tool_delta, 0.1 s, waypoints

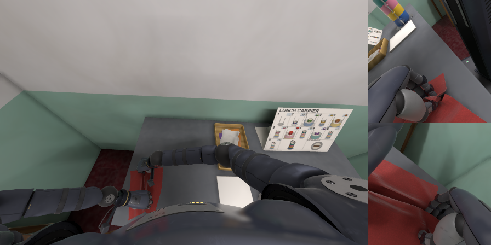R -216 768 188, 6 100 0, -100 6 7, 34, tips 15 24 124, 21 71 125, 4 73 125, -12 70 122, -28 73 109. L -196 768 24, 6 100 -1, -100 6 7, 0, tips 16 -40 123, 22 -55 125, 4 -49 126, -13 -47 122, -27 -49 109. Base. Head -9 54. Camera 785, 0 81 58, 100 0 0

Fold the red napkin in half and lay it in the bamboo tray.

R500497501500500500493t500502500i500496500m500496500r500497500l500497500 L500500501499500500500t501487495i499508497m500505497r500499500l499499500 B500500500 E500499
